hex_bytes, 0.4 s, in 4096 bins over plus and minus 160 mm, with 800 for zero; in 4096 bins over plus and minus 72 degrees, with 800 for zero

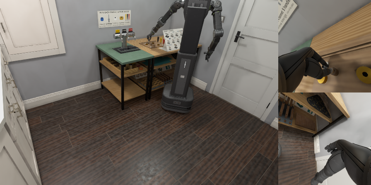R 978 794 2106, 16 98 -11, 11 10 99, 81, tips 13 -10 103, 18 89 104, 3 90 105, -11 90 102, -24 88 86. L 188 687 2584, 0 100 1, 91 0 -41, 0, tips 13 -30 104, 14 -46 106, 6 -38 54, -8 -35 49, -18 -35 44. Base. Camera 1515, 3 55 84, 100 -5 0

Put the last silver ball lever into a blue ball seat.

8008008008008008000008008008008008008008008008008008008008008008007FD7FF6E3800800800FFF80A81D80A7F27D581080080781580180380F7F87FD811800800800
